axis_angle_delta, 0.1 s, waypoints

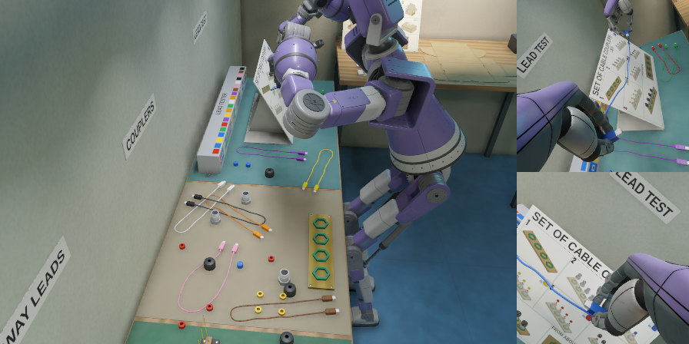R 381 -348 294, -1 -1 -100, 99 12 -1, 8, tips 15 34 124, 24 57 126, 6 58 125, -10 43 56. L 383 22 325, -1 0 -100, -50 87 0, 8, tips 15 -35 124, 23 -58 126, 6 -59 126, -11 -43 56. Base. Camera 317 1341 966, 9 -79 -60, -99 -11 -1

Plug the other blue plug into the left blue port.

right position: 1.3 1.7 -5.0; rotation: 0.18 -0.24 0.95 3.1; gripper: 0.0; thumb: 0.2 1.3 -0.4; index: -0.1 -0.7 -0.2; middle: -0.1 -0.6 -0.3; ring: 0.0 0.0 0.0
left position: 0.1 0.0 0.0; rotation: 0.24 -0.90 -0.37 0.2; gripper: 0.0; thumb: 0.2 -1.4 -0.4; index: -0.1 0.8 -0.2; middle: 0.0 0.7 -0.4; ring: 0.0 0.0 0.0
base: 0.1 0.0 0.0
